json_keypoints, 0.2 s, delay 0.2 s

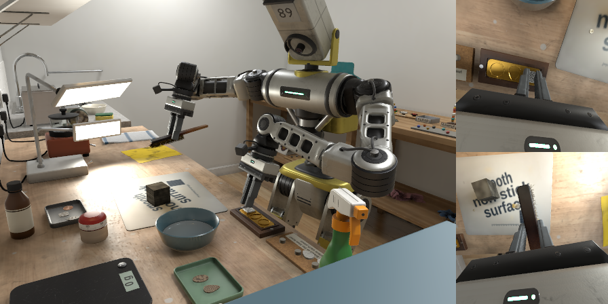R 374 -283 1039, 29 -2 -96, -3 -100 1, 24. L 361 75 926, 34 -6 -94, -17 -99 0, 12. Base. Camera 944 734 1324, -59 -75 -29, -79 62 0
{"right": {"points": [339.1, -281.4, 1153.5, 374.8, -261.4, 1038.6, 373.3, -305.1, 1038.9]}, "left": {"points": [320.1, 82.2, 1039.0, 357.9, 59.8, 926.2, 363.2, 91.1, 926.2]}, "base": [0.0, 0.0, 0.000]}

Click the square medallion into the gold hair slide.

{"right": {"points": [339.2, -281.5, 1153.8, 374.5, -273.4, 1039.0, 373.8, -293.4, 1039.1]}, "left": {"points": [320.1, 82.2, 1036.0, 358.8, 65.6, 923.2, 362.2, 85.3, 923.2]}}
